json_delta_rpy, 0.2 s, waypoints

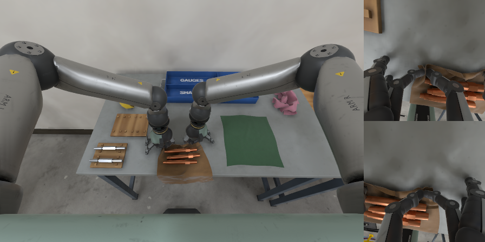R 477 -58 16, -2 4 -100, 28 -96 -4, 0, tips 0 -9 142, 23 87 140, 0 4 141, -23 88 141. L 453 86 17, -1 2 -100, 12 -99 -2, 0, tips 0 11 144, 23 -78 145, 0 -6 143, -23 -77 145. Base. Head 0 54. Camera 129 0 677, 58 0 -81, 0 -100 0

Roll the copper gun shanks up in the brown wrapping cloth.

{"right": {"position": {"x": -0.9, "y": 1.4, "z": -0.9}, "thumb": {"thumb_x": 0.0, "thumb_y": 9.0, "thumb_z": -3.1}, "index": {"index_x": 0.0, "index_y": -7.1, "index_z": 4.1}, "middle": {"middle_x": 0.0, "middle_y": -9.9, "middle_z": -4.4}, "ring": {"ring_x": 0.0, "ring_y": -2.8, "ring_z": 1.3}}, "left": {"position": {"x": 0.0, "y": 0.3, "z": -0.8}, "rotation": {"roll": 0.1, "pitch": 0.0, "yaw": 0.0}, "thumb": {"thumb_x": 0.0, "thumb_y": -11.4, "thumb_z": -5.3}, "index": {"index_x": 0.0, "index_y": 0.4, "index_z": 0.2}, "middle": {"middle_x": 0.0, "middle_y": 14.3, "middle_z": -6.6}, "ring": {"ring_x": 0.0, "ring_y": 0.1, "ring_z": 0.1}}, "head": {"pan": -0.1, "tilt": 0.0}}
